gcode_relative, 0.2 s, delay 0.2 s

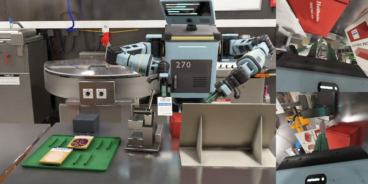R 487 -174 1039, 82 3 -57, -57 -2 -82, 0. L 565 50 1036, 4 -77 -64, 100 5 0, 29. Base. Camera 2194 -175 1493, -97 -8 -24, -8 100 -1

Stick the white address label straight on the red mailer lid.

T1 G91 G1 X7.4 Y47.7 Z0.0 A-0.1 B0.0 C0.7 S0.0
